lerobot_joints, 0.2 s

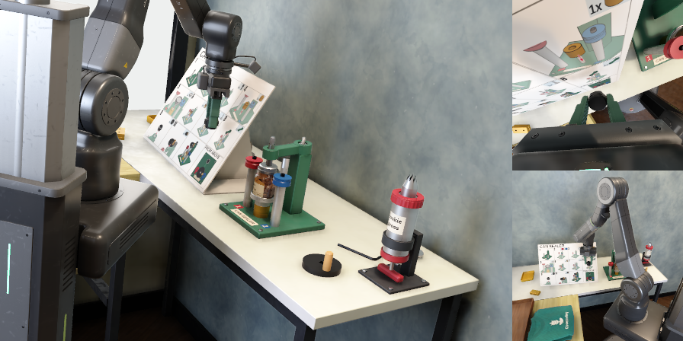R joints 12 32 99 0 49 -127, 460 -150 168, 0 1 -100, -91 -42 0, 32. Torso joints 494. Base. Camera -1194 -546 642, 93 15 -33, 21 -97 14
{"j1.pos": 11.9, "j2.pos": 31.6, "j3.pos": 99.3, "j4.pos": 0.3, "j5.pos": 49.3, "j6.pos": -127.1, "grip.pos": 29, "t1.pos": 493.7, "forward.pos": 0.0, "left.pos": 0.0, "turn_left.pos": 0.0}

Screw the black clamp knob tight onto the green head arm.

{"j1.pos": 18.1, "j2.pos": 29.1, "j3.pos": 98.6, "j4.pos": -0.3, "j5.pos": 52.3, "j6.pos": -134.9, "grip.pos": 0, "t1.pos": 493.7, "forward.pos": -0.1, "left.pos": -0.1, "turn_left.pos": 0.0}
